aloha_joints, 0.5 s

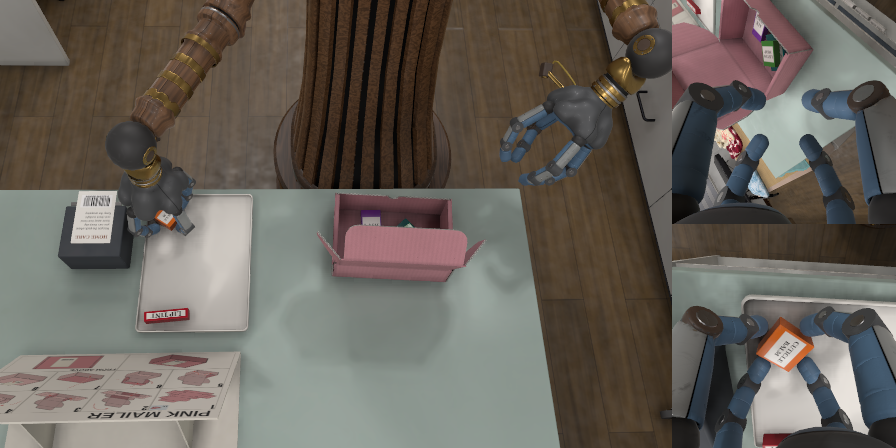R joints 11 4 19 80 -1 -84 -79, 504 -473 862, 0 0 -100, 67 75 0, 54, tips 0 -37 179, 37 0 179, 0 36 179, -36 0 178. L joints -24 -22 37 112 55 -79 -27, 480 230 1035, 37 -60 -71, -86 6 -50, 60, tips 0 40 179, 40 0 179, 0 -40 179, -40 0 179. Torso joints 692. Base. Camera 1035 -171 2040, -40 4 -92, 2 100 4
[-0.411, -0.376, 0.645, 1.963, 0.960, -1.375, -0.463, 0.30, 0.000, 0.040, 0.179, 0.040, 0.000, 0.179, 0.000, -0.040, 0.179, -0.040, 0.000, 0.179, 0.200, 0.077, 0.331, 1.400, -0.024, -1.470, -1.370, 0.27, 0.000, -0.037, 0.179, 0.037, 0.000, 0.179, 0.000, 0.036, 0.179, -0.036, 0.000, 0.178, 0.692, 0.000, 0.000, 0.000]

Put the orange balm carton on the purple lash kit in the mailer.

[-0.412, -0.376, 0.645, 1.964, 0.959, -1.376, -0.462, 0.31, 0.000, 0.040, 0.179, 0.040, 0.000, 0.179, 0.000, -0.039, 0.179, -0.040, 0.000, 0.179, 0.200, 0.077, 0.331, 1.398, -0.024, -1.468, -1.370, 0.14, 0.000, -0.030, 0.179, 0.030, 0.000, 0.178, 0.000, 0.030, 0.179, -0.030, 0.000, 0.178, 0.692, 0.000, 0.000, 0.000]
